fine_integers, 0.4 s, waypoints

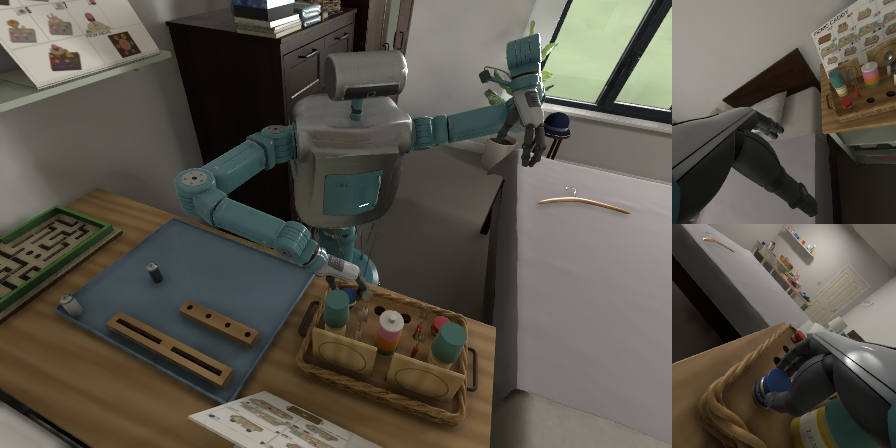R 550 -116 81, 8 17 -98, 39 90 18, 36, tips 15 21 124, 22 72 125, 4 72 125. L 431 320 394, 0 0 -100, -100 0 0, 96, tips 15 12 123, 21 -106 124, 4 -106 125. Base. Camera 1047 -295 778, -73 20 -66, 23 97 4
54987,-11623,8147,6313,30224,2806,3631,1521,2073,12411,2190,7160,12506,376,7247,12493,43117,32015,39363,22220,-22186,-48,9600,1519,1197,12310,2120,-10566,12424,410,-10620,12530,0,0,0

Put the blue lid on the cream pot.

55073,-11611,7684,6454,30707,130,2181,1924,5943,10905,2016,4541,11605,454,5763,11996,43144,32056,39378,22215,-22186,-41,9600,1519,1197,12310,2120,-10566,12424,410,-10620,12530,5,15,0
